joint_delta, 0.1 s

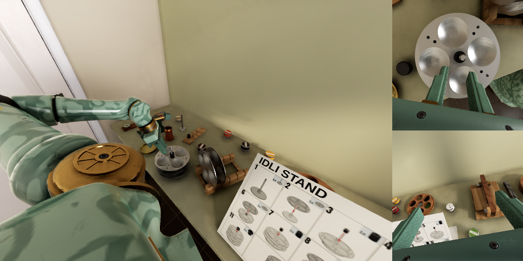R joints 30 110 19 135 -105 64 29, 440 -296 455, 85 18 -50, 22 -98 1, 110. L joints 84 132 -90 127 -97 66 -47, 240 523 140, 31 -11 -94, -34 -94 0, 29. Torso joints 284. Base. Head 59 34. Camera 134 76 537, 43 70 -56, 85 -52 0

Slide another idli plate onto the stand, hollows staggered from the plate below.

R497502502499500498501500 L474484572482511593535494 E500500
